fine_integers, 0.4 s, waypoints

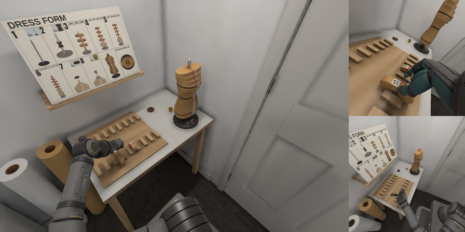R 517 -36 86, 34 -1 -94, -5 -100 0, 15, tips 12 20 105, 13 59 105, 5 36 62. Base. Camera -1 100 716, 52 -53 -67, -71 -71 0
51725,-3646,8638,30857,-730,5467,1532,1224,1967,10465,1285,5889,10516,517,3629,6230,0,0,0

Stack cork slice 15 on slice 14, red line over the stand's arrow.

51919,-3712,6232,30854,-728,5464,655,1324,2667,10465,1285,5489,10516,510,3643,6205,7,-5,-3
